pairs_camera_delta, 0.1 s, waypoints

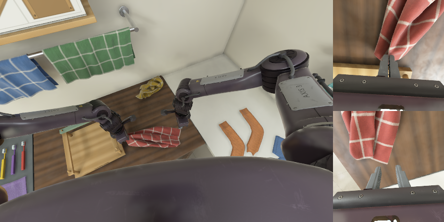R 74 72 765, 0 50 86, -18 -85 49, 33. L -222 144 751, 7 47 88, 46 77 -45, 2. Base. Head -8 60. Camera 1557, 0 -50 -87

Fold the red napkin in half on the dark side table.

R: position x=+0 y=+16 z=+8 rotation rx=+0.2 ry=+5.4 rz=+9.3 | L: position x=+0 y=+0 z=+1 grip=+1 | base forward=+0 left=+0 turn_left=+0.0 | head pan=+0.0 tilt=-0.2
